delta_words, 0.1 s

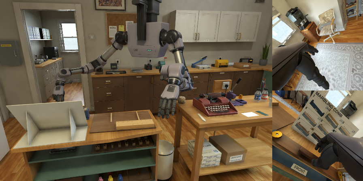R -593 481 1212, 0 100 0, 17 0 -99, 32, tips 15 23 124, 23 70 125, 5 70 125, -11 40 66, -27 37 60. L 149 353 768, 0 100 0, 51 0 86, 96, tips 15 12 123, 26 -105 124, 5 -106 125, -16 -106 122, -40 -102 103. Base. Camera 1478, 0 30 95, 100 1 0

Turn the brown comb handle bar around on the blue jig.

R down 4 close 1t500500500i500500500m500500500r500500499l500500499 Lt500500500 B500500500
